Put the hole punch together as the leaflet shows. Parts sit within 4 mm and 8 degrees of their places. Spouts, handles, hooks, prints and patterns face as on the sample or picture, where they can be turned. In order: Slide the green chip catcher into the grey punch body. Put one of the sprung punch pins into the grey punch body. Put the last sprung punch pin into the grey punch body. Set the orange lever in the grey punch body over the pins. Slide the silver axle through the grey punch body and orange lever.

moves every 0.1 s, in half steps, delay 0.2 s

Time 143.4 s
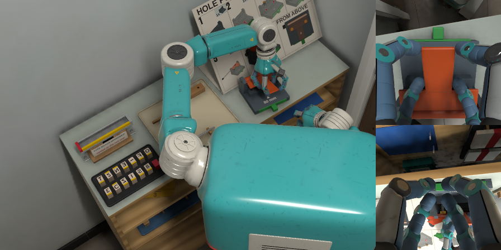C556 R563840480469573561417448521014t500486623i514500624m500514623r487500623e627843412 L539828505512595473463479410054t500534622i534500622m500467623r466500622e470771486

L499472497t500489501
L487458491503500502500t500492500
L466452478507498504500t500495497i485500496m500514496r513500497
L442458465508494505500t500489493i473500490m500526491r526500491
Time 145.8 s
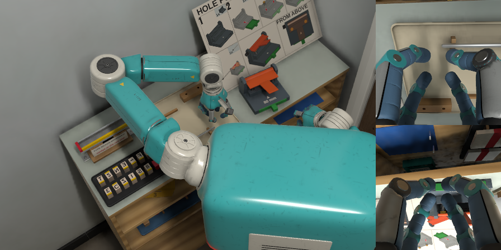C556 R563840480469573561417448521014t500486623i514500624m500514623r487500623e627842411 L491827478502600497476497403028t500521623i521500623m500479623r479500623e423759468

L436516463503498502500
L452512471
L470508480e472508465
L484504492e486516481
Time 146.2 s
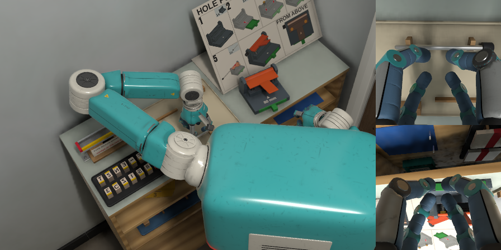C556 R563840479469573561417448521014t500486623i514500624m500514623r487500623e627842411 L476832469500600500478500402028t500521623i521500623m500479623r479500623e409758453

L492500497
L500496500
hold
hold
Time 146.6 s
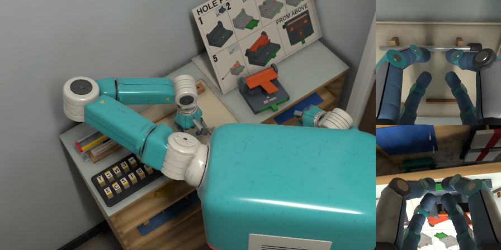C556 R563840480469573561417448521014t500486623i514500624m500514623r487500623e627843412 L473833468500600500478500402028t500521623i521500623m500479623r479500623e407759450

hold
L501510498
L501522498
L501536498
L501542498501502498500
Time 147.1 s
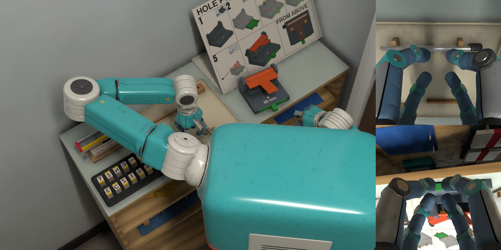C556 R563840480469573561417448521014t500486623i514500624m500514623r487500623e627843412 L474834468500600500478500402028t500521623i521500623m500479623r479500623e407761451

L501538498
L500528500
L500514500
hold
